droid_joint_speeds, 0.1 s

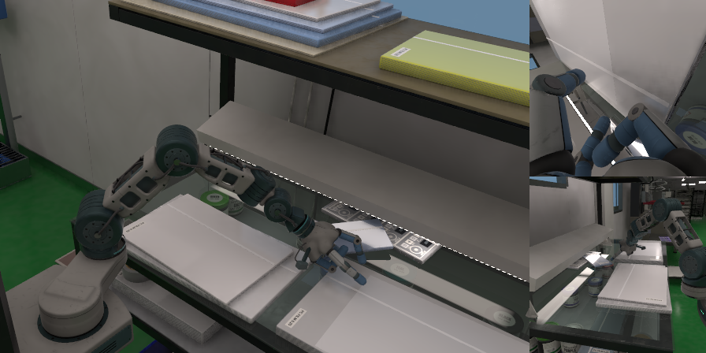R joints -24 69 37 91 14 1 -103, 598 -435 893, 36 -71 -61, 70 64 -33, 160, tips 0 -77 157, -24 0 98, 0 107 151, -31 0 158. Torso joints 503. Camera -450 -869 1806, 71 49 -51, 60 -80 6

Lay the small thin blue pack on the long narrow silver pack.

[-0.17, -0.15, 0.13, -0.05, 0.31, -0.07, 0.35, 0.00, 0.000, 0.000, 0.000, 0.000, 0.000, 0.000, 0.000, 0.000, 0.000, 0.000, 0.000, 0.000, 0.000]
